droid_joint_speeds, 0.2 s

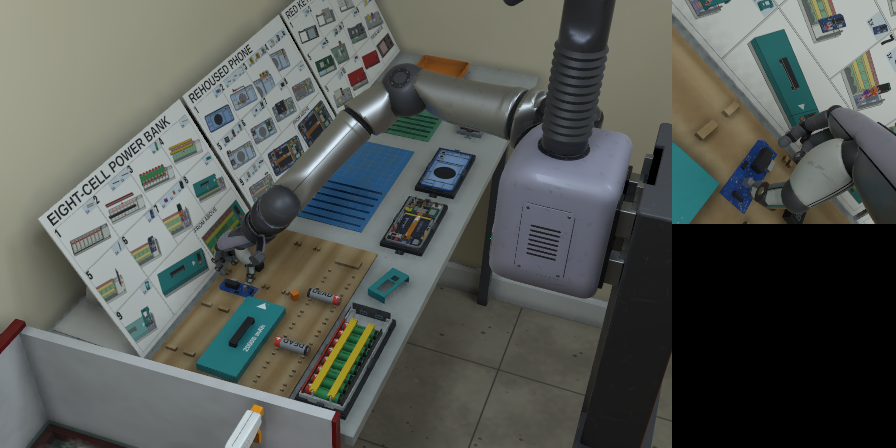R joints 92 14 54 76 56 45 -91, 599 3 36, 0 0 -100, 100 -1 0, 28, tips 13 11 104, 13 67 105, 5 37 62, -8 34 56. Torso joints 828. Base. Camera -64 1010 1065, 33 -72 -61, -92 -40 -1

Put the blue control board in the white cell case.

[0.00, 0.00, 0.00, 0.00, 0.00, 0.00, 0.00, 0.65, 0.000, 0.000, 0.000, 0.000, 0.000, 0.000, 0.000, 0.000, 0.000, 0.000, 0.000, 0.000, 0.000, 0.000, 0.000, 0.00]
